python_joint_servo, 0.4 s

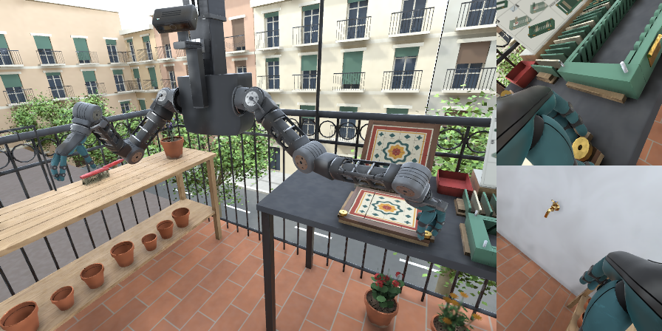R joints 33 26 -14 116 25 -104 23, 556 -244 213, 0 0 -100, 100 0 0, 96, tips 15 -12 123, 21 106 124, 4 106 125, -13 107 122. L joints 19 46 49 52 -25 -94 79, 218 880 41, 0 0 -100, 80 -60 0, 34, tips 15 -22 125, 24 -71 126, 6 -71 125, -10 -40 66. Torso joints 326. Base. Camera 1009 719 533, -82 -45 -36, -46 89 -6
right.servo_j([0.578, 0.455, -0.242, 2.020, 0.435, -1.808, 0.406])
right.gripper.move(0.096)
right.move_thumb(0.015, -0.012, 0.123)
right.move_index(0.021, 0.106, 0.124)
right.move_middle(0.004, 0.106, 0.125)
right.move_ring(-0.013, 0.107, 0.122)
left.servo_j([0.323, 0.805, 0.856, 0.908, -0.430, -1.634, 1.370])
left.gripper.move(0.034)
left.move_thumb(0.015, -0.022, 0.125)
left.move_index(0.024, -0.071, 0.126)
left.move_middle(0.006, -0.071, 0.125)
left.move_ring(-0.010, -0.040, 0.066)
torso.move(0.326)
base.move(0.000, 0.000, 0.000)

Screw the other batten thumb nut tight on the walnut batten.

right.servo_j([0.577, 0.456, -0.241, 2.020, 0.436, -1.809, 0.405])
left.servo_j([0.281, 0.784, 0.878, 0.967, -0.413, -1.631, 1.326])
left.gripper.move(0.005)
left.move_thumb(0.015, -0.036, 0.125)
left.move_index(0.024, -0.057, 0.126)
left.move_middle(0.006, -0.057, 0.125)
left.move_ring(-0.010, -0.040, 0.065)
